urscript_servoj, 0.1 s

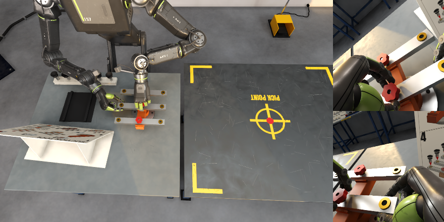R joints 22 20 -57 105 10 -37 91, 431 107 81, 2 84 -54, 100 -2 -1, 14, tips 15 25 124, 15 63 125, 6 45 62, -10 43 56, -22 42 51. L joints 39 56 -56 128 29 -81 65, 427 212 107, -1 0 -100, -100 -4 1, 29, tips 16 -26 124, 24 -70 126, 6 -70 126, -10 -40 66, -22 -39 59. Torso joints 414. Base. Camera 897 385 965, -45 -4 -89, -5 100 -3
servoj([0.3921, 0.3440, -1.0027, 1.8266, 0.1791, -0.6545, 1.5803]) # right
rq_move(218) # right
set_thumb([0.015, 0.025, 0.124]) # right
set_index([0.015, 0.063, 0.125]) # right
set_middle([0.006, 0.045, 0.062]) # right
set_ring([-0.010, 0.043, 0.056]) # right
set_little([-0.022, 0.042, 0.051]) # right
servoj([0.6735, 0.9700, -0.9828, 2.2293, 0.5037, -1.4115, 1.1358]) # left
rq_move(177) # left
set_thumb([0.016, -0.026, 0.124]) # left
set_index([0.024, -0.070, 0.126]) # left
set_middle([0.006, -0.070, 0.126]) # left
set_ring([-0.010, -0.040, 0.066]) # left
set_little([-0.022, -0.039, 0.059]) # left
set_torso([0.414])
set_base([0.000, 0.000, 0.0000])

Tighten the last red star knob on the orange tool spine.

servoj([0.3954, 0.3436, -1.0031, 1.8255, 0.1828, -0.6561, 1.5802]) # right
rq_move(254) # right
set_thumb([0.020, 0.061, 0.109]) # right
set_index([0.021, 0.034, 0.111]) # right
set_ring([-0.011, 0.043, 0.055]) # right
set_little([-0.021, 0.041, 0.052]) # right
servoj([0.7423, 1.1049, -1.0341, 2.1637, 0.7870, -1.0433, 0.6588]) # left
rq_move(184) # left
set_thumb([0.015, -0.026, 0.124]) # left
set_index([0.024, -0.068, 0.126]) # left
set_middle([0.006, -0.069, 0.126]) # left
set_ring([-0.010, -0.040, 0.067]) # left
set_little([-0.021, -0.040, 0.059]) # left
set_torso([0.413])
set_base([0.000, 0.000, -0.0003])
